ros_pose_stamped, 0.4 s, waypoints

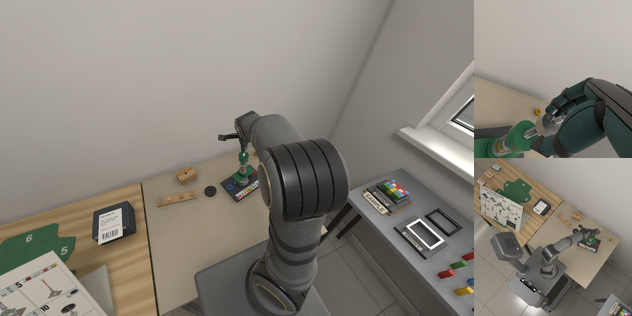R 485 -110 236, 3 1 -100, 87 -50 2, 33, tips 13 17 105, 18 62 106, 3 62 105. Base. Camera 11 127 750, 62 -27 -74, -40 -92 0
pose: {position: {x: 0.4848, y: -0.1099, z: 0.2358}, orientation: {x: 0.866, y: 0.500, z: 0.017, w: 0.002}}
gripper: {position: 0.0327}
thumb: {thumb_x: 0.0127, thumb_y: 0.0167, thumb_z: 0.1049}
index: {index_x: 0.0175, index_y: 0.0623, index_z: 0.1057}
middle: {middle_x: 0.0029, middle_y: 0.0618, middle_z: 0.1053}
base: {forward: 0.0000, left: 0.0000, turn_left: 0.000}

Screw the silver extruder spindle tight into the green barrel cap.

pose: {position: {x: 0.4854, y: -0.1118, z: 0.2366}, orientation: {x: 0.713, y: 0.701, z: 0.020, w: 0.000}}
gripper: {position: 0.0324}
thumb: {thumb_x: 0.0128, thumb_y: 0.0170, thumb_z: 0.1049}
index: {index_x: 0.0176, index_y: 0.0631, index_z: 0.1056}
middle: {middle_x: 0.0029, middle_y: 0.0617, middle_z: 0.1054}
base: {forward: 0.0001, left: 0.0000, turn_left: 0.000}
